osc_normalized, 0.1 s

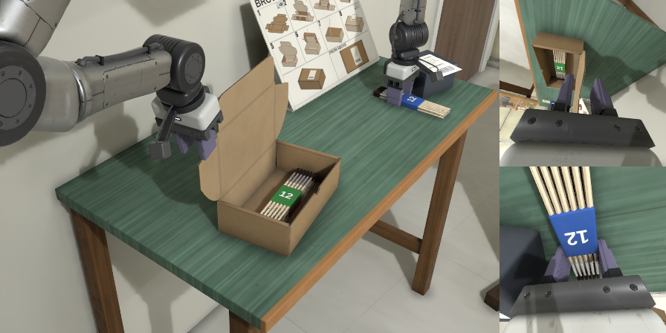R -67 -559 13, 0 1 -100, 11 99 1, 46. L 39 185 236, 1 -28 -96, 100 5 0, 30. Base. Camera -476 836 770, 44 -69 -58, -85 -53 -1

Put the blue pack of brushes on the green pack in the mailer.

[0.002, 0.001, 0.084, 0.004, -0.006, 0.000, 0.10, 0.000, 0.000, 0.000, 0.000, 0.000, 0.000, 0.35, 0.000, 0.000, 0.000]
